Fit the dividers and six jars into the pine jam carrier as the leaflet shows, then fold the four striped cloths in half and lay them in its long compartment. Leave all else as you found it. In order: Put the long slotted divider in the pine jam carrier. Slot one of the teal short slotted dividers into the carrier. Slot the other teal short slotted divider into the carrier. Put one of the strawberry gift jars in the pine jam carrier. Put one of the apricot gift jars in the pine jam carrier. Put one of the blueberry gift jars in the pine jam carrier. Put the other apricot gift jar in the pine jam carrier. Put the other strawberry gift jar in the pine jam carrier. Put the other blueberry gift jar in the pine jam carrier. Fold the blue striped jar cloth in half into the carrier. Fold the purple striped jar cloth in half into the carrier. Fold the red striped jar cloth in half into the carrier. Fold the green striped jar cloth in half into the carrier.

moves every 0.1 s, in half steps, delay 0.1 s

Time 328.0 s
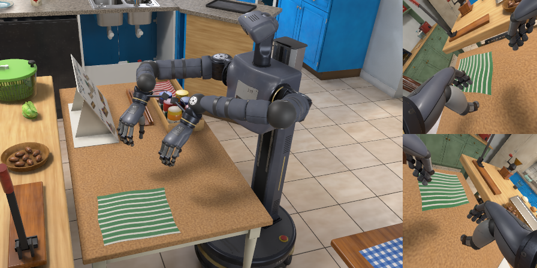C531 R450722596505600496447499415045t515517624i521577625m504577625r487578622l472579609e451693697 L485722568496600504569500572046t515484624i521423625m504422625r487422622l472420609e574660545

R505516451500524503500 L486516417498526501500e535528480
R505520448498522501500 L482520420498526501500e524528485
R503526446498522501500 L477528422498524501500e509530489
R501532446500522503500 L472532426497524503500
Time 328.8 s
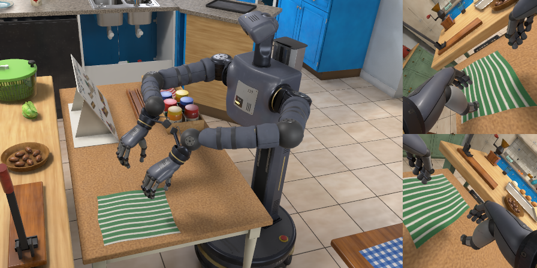C531 R451733573502600495422498438045t515517624i521577625m504577625r487578622l472579609e459696671 L475733535496600504591502542046t515484624i521423625m504422625r487422622l472420609e579674540

R501540443498520504500 L468538430497524503500
R501538446498520504500e544504438 L469538431497524503500
R499532453500518503500 L474532440497520503500
R500522463500514503500 L480526453497516503500
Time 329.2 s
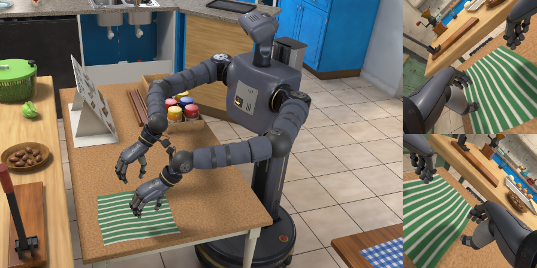C531 R451742561498600494413496450045t515517624i521577625m504577625r487578622l472579609e468698657 L468742520495600504597504525046t515484624i521423625m504422625r487422622l472420609e571685541

R501516477500510503500 L486516469497510503500
R501510486 L493508483497506503500
R500504494498502501500 L496502493497504500500
hold
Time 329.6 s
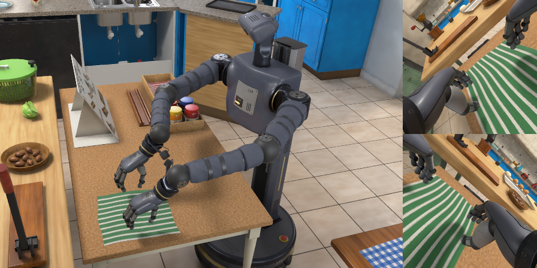C531 R451746555496600495410495457045t515517624i521577625m504577625r487578622l472579609e475699650 L465746512493600503598506517046t515484624i521423625m504422625r487422622l472420609e564691544

hold
hold
R500506506502502499500 L497506505
R498512510 L495512510500502500500
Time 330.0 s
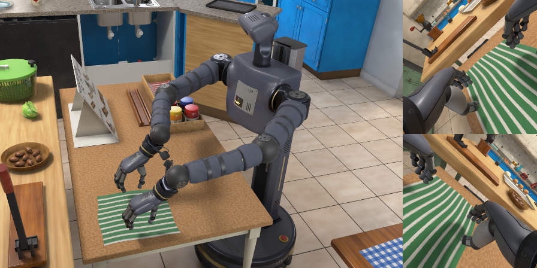C531 R451746555496600494410494458045t515517624i521577625m504577625r487578622l472579609e475699650 L464746512494600502599505516046t515484624i521423625m504422625r487422622l472420609e563692545

R497520508 L495520510
R498526504 L498524504
R500528500 L500528500
R502524499 L500524500
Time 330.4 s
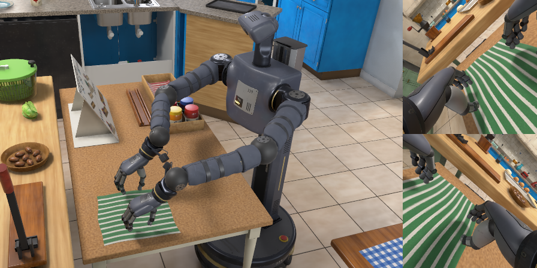C531 R451750556497600495409495458045t515517624i521577625m504577625r487578622l472579609e474701651 L464750514494600502599505515046t515484624i521423625m504422625r487422622l472420609e563694545

R500520500 L500520500
R500516500 L500516500
R500510500 L500512500
R500506500 L500508500
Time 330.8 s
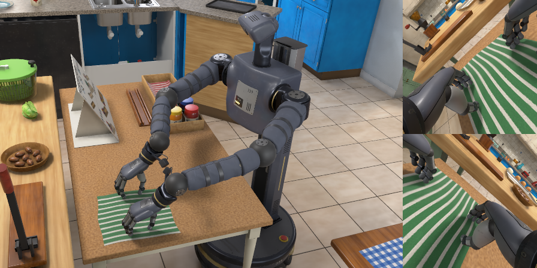C531 R451755556497600495409495458045t515517624i521577625m504577625r487578622l472579609e475704650 L464754513494600502599505515046t515484624i521423625m504422625r487422622l472420609e562696546

R500504500 L501506502
R500504500
Rt499499501 L500506500t501500500
hold
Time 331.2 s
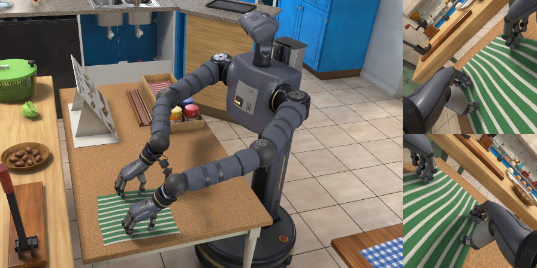C531 R451755556497600495409495458045t515517624i521577625m504577625r487578622l472579609e475704650 L464755514494600502599505515046t514484624i521423625m504422625r487422622l472420609e562697546

hold
Rt499500500i500499500m500499500r500499500l500499500 L499506498t501497500i500501500m500501500r500506500l500506500
R497506500t500502500i500497500m500497500r500497500l501497500 L496506498t501493500i500504500m500502500
R494506500t500505499i500498500m500499500r500494500l501494500 Lt500497500i500501500m500501500
Rt500503500i500497500m500497500r500497500l500498500 L496506498t501490499i500504500m500502500r500502500l500502500
R493506498498502501500t500505499m500499500r500496500l500496500 L495506497t501483497i500508499m500505499r500502500l500502500
